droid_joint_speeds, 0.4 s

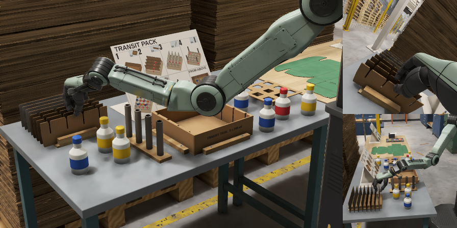R joints -40 40 64 -34 -59 41, 748 438 118, 31 2 -95, 95 8 31, 12, tips 20 41 149, 31 71 150, 8 72 150, -13 48 80. Torso joints 627. Base. Camera -797 989 780, 78 -48 -39, -53 -85 -2

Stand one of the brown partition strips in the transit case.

[0.00, -0.02, -0.12, -0.05, 0.12, 0.10, 0.90, 0.000, 0.000, 0.000, 0.000, 0.000, 0.000, 0.000, 0.000, 0.000, 0.000, 0.000, 0.000, 0.000, 0.000, 0.000, 0.000]
